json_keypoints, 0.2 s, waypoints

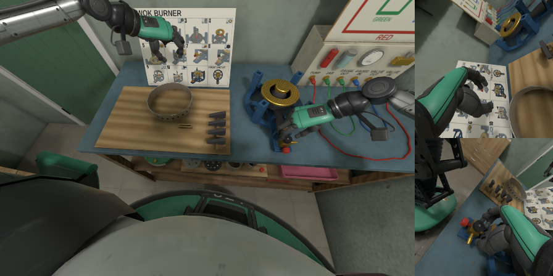R 405 -203 74, 1 0 -100, -19 98 0, 37, tips 15 23 125, 25 77 126, 7 72 125, -10 40 66, -21 39 59. L 536 264 222, 35 4 -94, -55 82 -17, 40, tips 15 -19 124, 24 -75 126, 6 -75 125, -10 -40 66, -22 -39 59. Base. Head 14 57. Camera 105 19 512, 45 13 -88, 24 -97 -2
{"right": {"points": [404.8, -203.3, 194.1, 410.9, -230.8, 74.0, 399.9, -174.9, 74.2], "thumb": [15.1, 22.5, 124.5], "index": [25.2, 77.4, 126.0], "middle": [6.5, 71.6, 125.2], "ring": [-9.8, 40.1, 65.7], "little": [-21.5, 38.9, 59.5]}, "left": {"points": [494.2, 259.2, 333.9, 519.5, 288.2, 216.3, 552.6, 238.9, 226.8], "thumb": [15.5, -19.4, 124.4], "index": [23.5, -74.8, 125.6], "middle": [6.0, -74.6, 125.1], "ring": [-9.9, -40.2, 66.3], "little": [-21.7, -39.3, 59.4]}, "base": [0.0, 0.0, 0.000], "head": [0.248, 0.999]}

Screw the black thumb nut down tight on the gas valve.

{"right": {"points": [370.4, -191.2, 194.0, 376.9, -216.9, 74.0, 367.2, -164.4, 74.0], "thumb": [15.2, 22.4, 124.5], "index": [23.9, 70.4, 125.1], "middle": [6.3, 70.0, 124.8], "ring": [-9.9, 40.3, 65.7], "little": [-20.7, 39.2, 59.7]}, "left": {"points": [494.4, 258.8, 334.6, 519.5, 287.7, 216.9, 552.5, 237.5, 227.4], "thumb": [15.5, -19.0, 124.4], "index": [24.0, -74.6, 125.6], "middle": [6.1, -74.5, 125.1], "little": [-21.0, -38.2, 58.0]}, "base": [0.0, 0.3, 0.000]}
